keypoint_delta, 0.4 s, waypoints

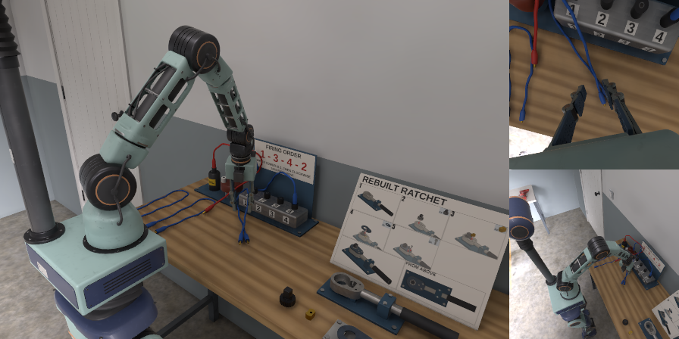R -36 630 1141, 2 99 14, 99 1 -16, 40. Base. Camera 737, 0 40 92, 100 -1 0

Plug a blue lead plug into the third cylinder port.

R502565509507499499492499501 B500500500
